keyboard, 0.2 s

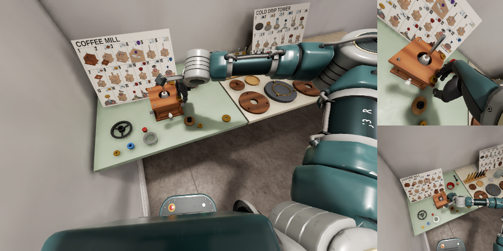R -26 394 405, 0 100 0, -33 0 94, 30, tips 15 25 124, 24 71 126, 6 69 125, -10 41 66, -21 39 59. Base. Camera 514, 0 84 54, 100 0 0

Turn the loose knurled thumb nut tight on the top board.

> a21 w6 x1 B 0 0 -0.1
